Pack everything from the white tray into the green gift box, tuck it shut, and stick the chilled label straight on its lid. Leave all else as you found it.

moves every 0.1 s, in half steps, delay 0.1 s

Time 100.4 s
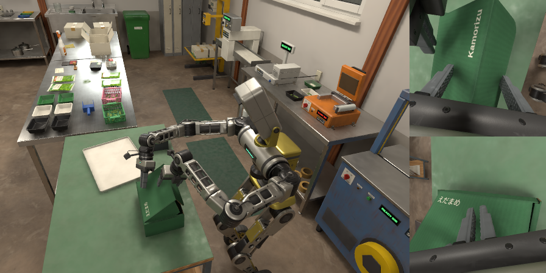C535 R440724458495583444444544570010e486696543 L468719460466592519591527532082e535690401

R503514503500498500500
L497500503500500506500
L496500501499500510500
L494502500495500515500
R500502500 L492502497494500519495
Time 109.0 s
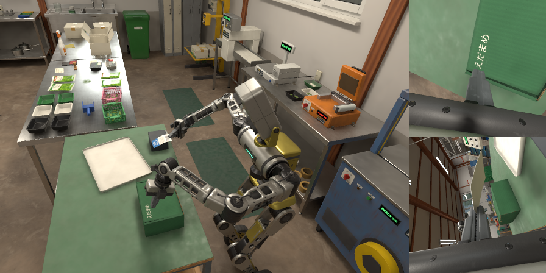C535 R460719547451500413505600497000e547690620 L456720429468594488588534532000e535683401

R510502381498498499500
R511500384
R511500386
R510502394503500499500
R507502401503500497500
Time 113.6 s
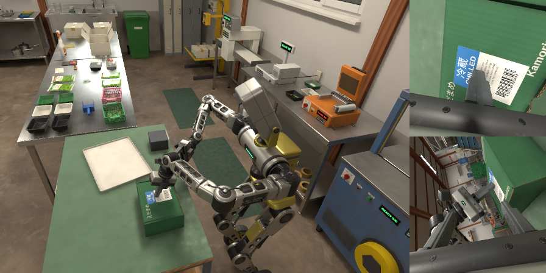C535 R472712498453511412513599505090e522689611 L455733456467594488588535532000e528688415

R491460565 L498496499
R495474540 L502488501
R497486520 L530488510
R499492508500500500500 L561496520
R500498500 L549510516
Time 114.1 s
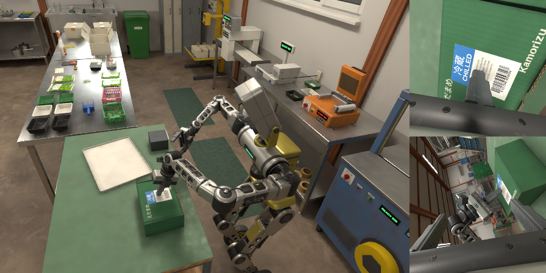C535 R471706508453510412513599505110e535692617 L461732458467594488588535532000e529688412

L521520507
L502518501
L500506500
L500494500
L500478500
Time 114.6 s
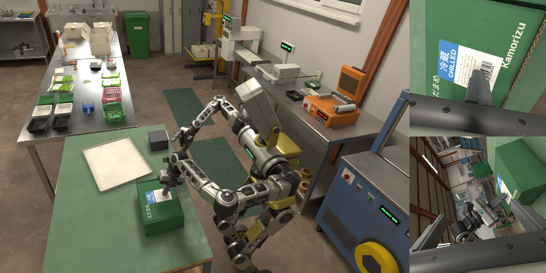C535 R471706508453510412513599505110e534692617 L464734459467594488588535532000e529688411

L502452494
L509432486500500500540
L521432467500500500540e517476474
L532442447500500500540
L542450430500500500540
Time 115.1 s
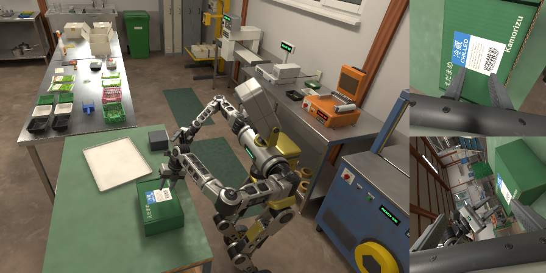C535 R471706508453511412513599505110e534692617 L468719452467594488588535532049e533682405

L547454421500500500540
L549458422501500498531
L547462427
L536472442
L524480459
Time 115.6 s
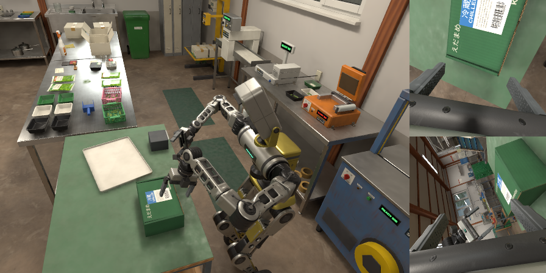C535 R471706508453510412513599505110e534692617 L480708433467594489588535532110e545679390

L511490480
L504496495
hold
hold
hold
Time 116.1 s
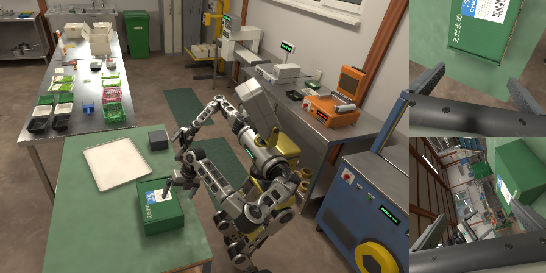C535 R471706508453511412513599505110e534692617 L482706431468594489588534532110e547679388

hold
hold
hold
hold
hold
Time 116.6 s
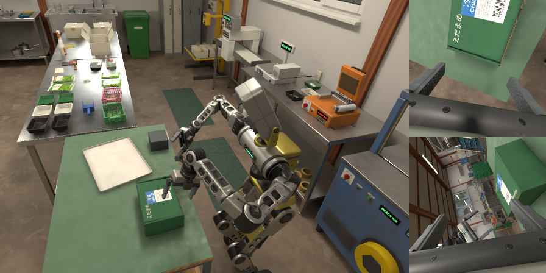C535 R471706508453511412513599505110e534692617 L482706431468594489588534532110e547679388

done
